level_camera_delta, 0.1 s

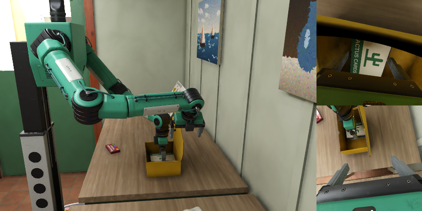R 114 411 994, -5 86 50, 100 1 10, 110. L 18 632 1222, 0 100 0, 10 0 -100, 104. Base. Camera 668, 0 27 96, 100 1 0

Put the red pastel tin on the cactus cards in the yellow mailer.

R500500500 L500494500500500500500 B500500500
